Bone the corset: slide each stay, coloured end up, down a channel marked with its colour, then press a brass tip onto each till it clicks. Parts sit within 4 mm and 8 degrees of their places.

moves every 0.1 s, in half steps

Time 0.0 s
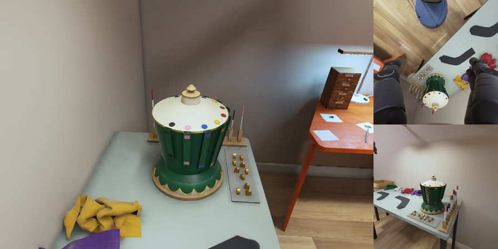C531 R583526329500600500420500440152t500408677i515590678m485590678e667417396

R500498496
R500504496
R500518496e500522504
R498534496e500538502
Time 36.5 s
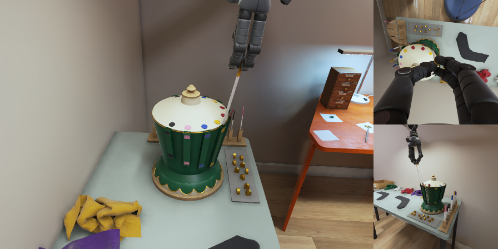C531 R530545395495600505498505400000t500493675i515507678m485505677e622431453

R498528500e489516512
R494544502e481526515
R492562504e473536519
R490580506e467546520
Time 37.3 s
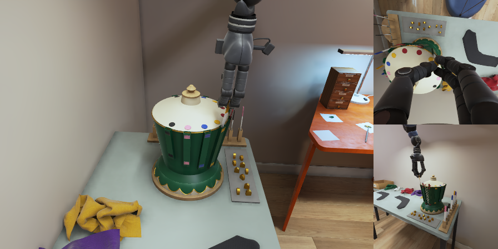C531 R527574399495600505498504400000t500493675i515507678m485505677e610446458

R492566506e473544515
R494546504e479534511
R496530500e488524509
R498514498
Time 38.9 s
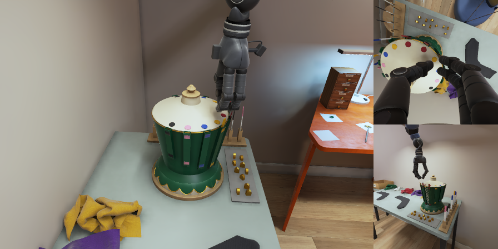C531 R525573404496600505521506402010t500483677i515517678m485515678e611444457

R469470605498482494500e527494517
R462482614498476494500t500499500e516500511
R456500616498474494500e500510508
R454512616500472494500
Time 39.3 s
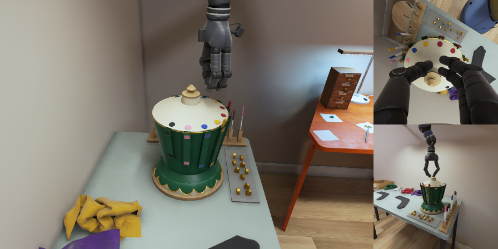C531 R518570428500600503536502407012t500482677i515517678m485516678e615444460

R450520614500472494500
R451526612498474496500e465546510
R451534610498474496500e461562518
R453542608498474496500e455580524
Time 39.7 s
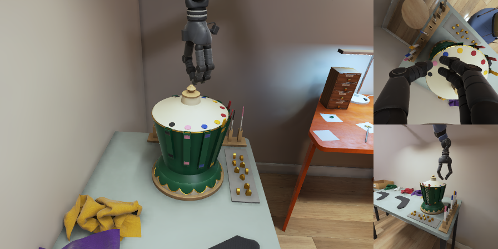C531 R507576452504600500554498416012t500482677i515517678m485516678e609452462

R459548594500478496500e451578516
R466554578500484498500e454564504
R476554551502490500500e462550500
R485550527502494500500e474554509
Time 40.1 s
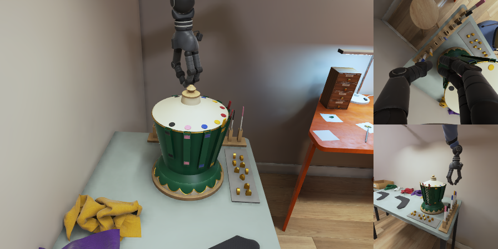C531 R500587470507600499564495423012t500482677i515517678m485516678e601464464

R494540510e483552515
R498528502e491544516
R500512496
hold
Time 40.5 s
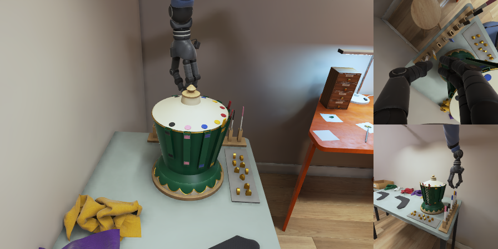C531 R499593471507600499565495424012t500482677i515517678m485516678e599472467

hold
hold
hold
hold
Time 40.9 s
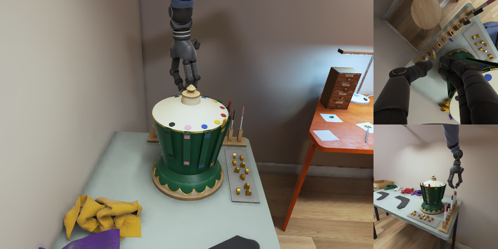C531 R499593471507600500565496424012t500482677i515517678m485516678e599472467

R500512498
R500526496
R500536496
R500538496500502502500
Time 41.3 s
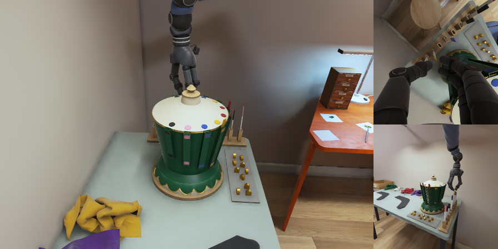C531 R499599471507600500565495424012t500482677i515517678m485516678e598475468

R500532496
R502520498
R500506496
hold
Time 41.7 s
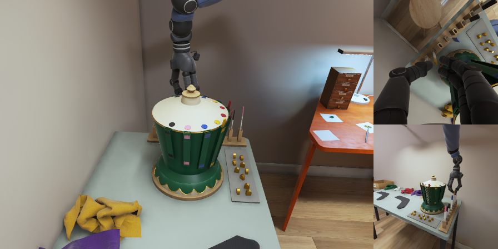C531 R499604471506600500564496423012t500482677i515517678m485516678e598478469

R500498496
Rt500504500i500496500m500496500
Rt500505500i500495500
Rt500505500m500496500
Rt500505500i500495500m500495500
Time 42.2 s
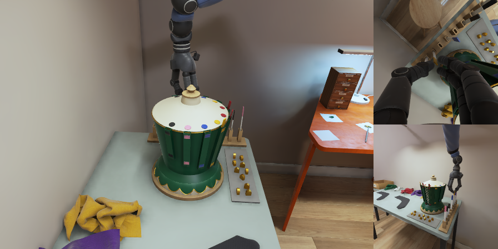C531 R499604471506600500564496423004t500486677i515513678m485513678e598478469

Rt500505500i500495500
Rt500505500i500495500m500495500
Rt500501500i500499500m500499500
Rt500504498i500497499m500497499
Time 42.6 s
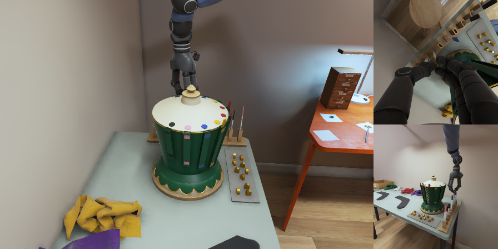C531 R499604471506600500564496423000t500491677i515509678m485508678e598478469

Rt500507496i500494497m500495497
Rt500509496i500492497m500493497
hold
R500494498
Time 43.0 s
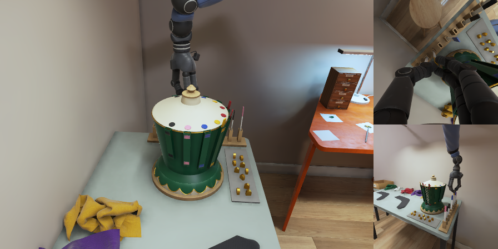C531 R499604471506600500564496423000t500493675i515508678m485506676e598478469

R500478498
R500458496
R502430496i500493497
R504406496
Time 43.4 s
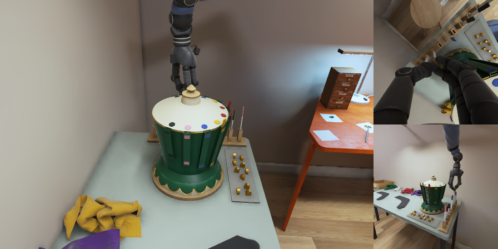C531 R499596471506600500564496423000t500493675i515508678m485506677e599474469

R506394494500498500500e509444476
R515390489500494500500
R531386479500482502500
R545384474498470504500
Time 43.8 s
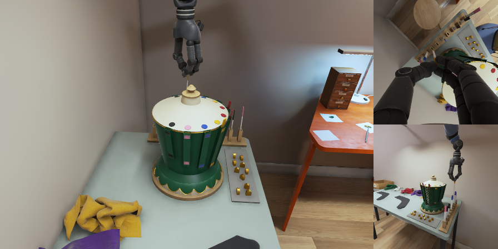C531 R502574469505600500568497427000t500493675i515508678m485506677e607460466

R560384469496464506500
R566388463496460506500e580428504
R568392457496458506500e584428500
R568396451496458506500e584436498
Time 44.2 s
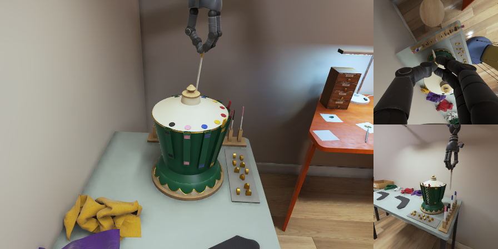C531 R513554464500600499584499446000t500493675i515508678m485506677e625443467

R571406443498460506500e588446502
R571422439498462506500e582456502
R565446437498468506500e570470505
R557472441498478504500
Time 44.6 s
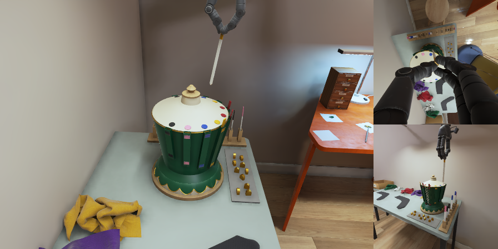C531 R529535451495600497596504474000t500493675i515508678m485506677e643433467

R540504450498486502500
R522528459498492500500
R507534476
R501526486
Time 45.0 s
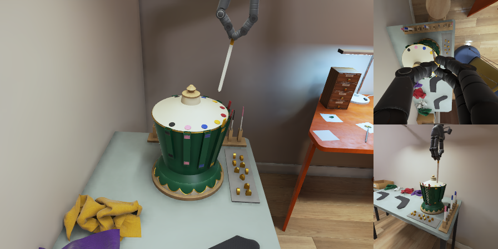C531 R535538443494600496598505480000t500493675i515508678m485506677e647434470

R500512494
hold
R502496496
hold
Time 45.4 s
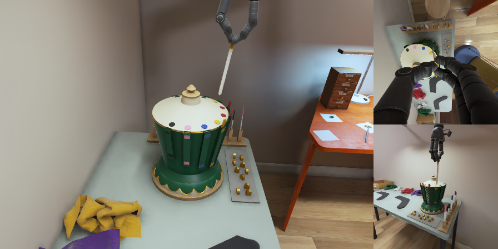C531 R535540443494600495598505480000t500493675i515508678m485506677e647435471

hold
hold
hold
hold
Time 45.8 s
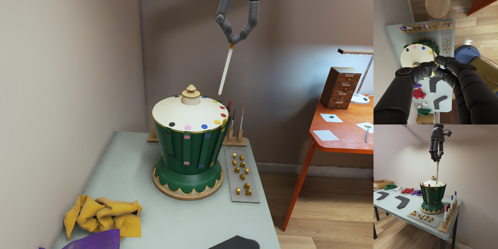C531 R535540443494600495598505480000t500493675i515508678m485506677e647435471

hold
R500508496500498498500i500492497
R498518494
R496524494500496498500
R496524494
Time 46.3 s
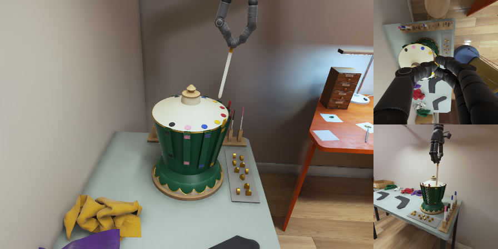C531 R535544443495600495598504482000t500493675i515508678m485506677e645436471

R496524494e490512508
R496528492e490514508
R494544490e483524513
R492564490e475536519
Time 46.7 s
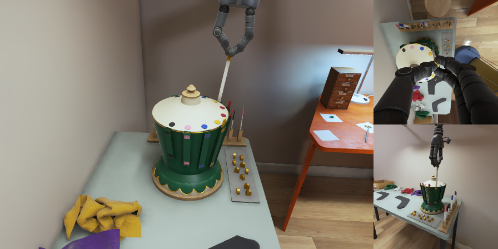C531 R534549442495600495598504482000t500493675i515508678m485505677e642439472

R488580489498500500500e469544523
R486588489e465548520
R489590487
R489586485
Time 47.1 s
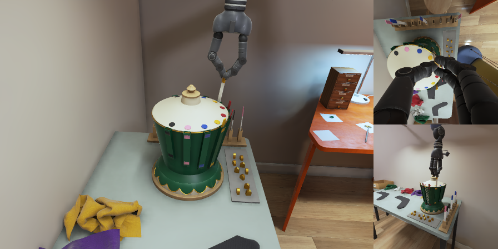C531 R531569440496600494598503482000t500493675i515508678m485505676e635448476

R491578488
R490568490
R494546492
R496528492
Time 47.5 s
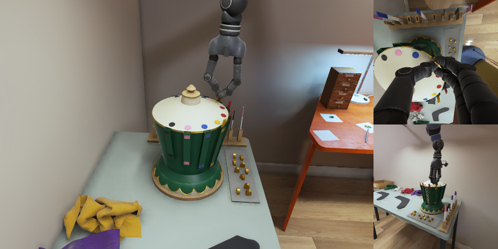C531 R529584438496600494598503482000t500493675i515508678m485505676e629457479

R498512494
R500502496
hold
hold
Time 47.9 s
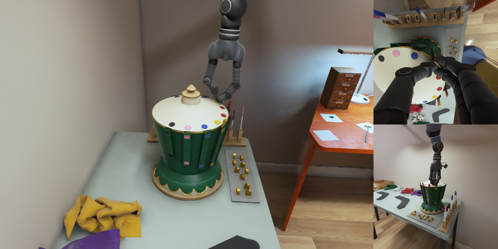C531 R529586438496600494598503482000t500493675i515508678m485505676e628458479

R502498496504482502500t500504498i500494497m500497499e498490494
R502500496506466504500t500502499i500498499m500499499
R502496496506470504500t500499500i500501500m500501500
R502492498502484502500t500498500i500502500m500502500
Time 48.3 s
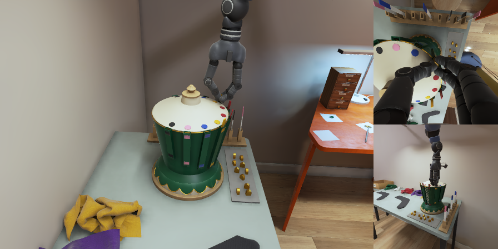C531 R529586438494600496600506499000t500492676i515508678m485506677e628455478

R504476500500494500500t500497500i500503500m500503500
R506462502t500496500i500504500m500505500
R501448512500504498500t500491501i500508500m500508501
R495446528500514496500i500506500m500507501
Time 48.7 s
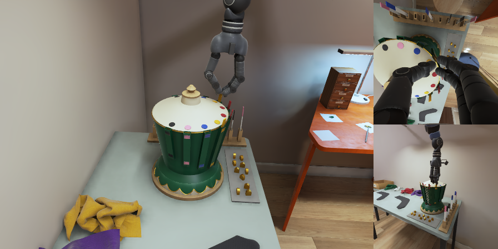C531 R530579440495600496600505501002t500487676i515513678m485511677e631452477

R480460551500534492500m500505501e492490490
R468488573503554488500m500503501
R458524586505570484500
R458554590505578482500
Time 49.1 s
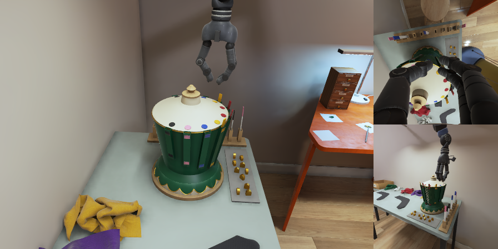C531 R525575451500600497596499473012t500482677i515517678m485516678e626453475

R462568580507576484500
R471570563509568486500e430566495
R480566541508546490500e444554493
R489558523506528496500
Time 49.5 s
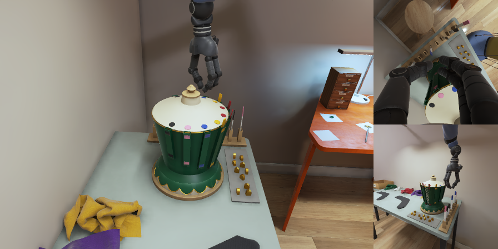C531 R518591468511599498568491427012t500482677i515517678m485516678e612466474

R496542510
R500530502504504500500
R500514498
hold
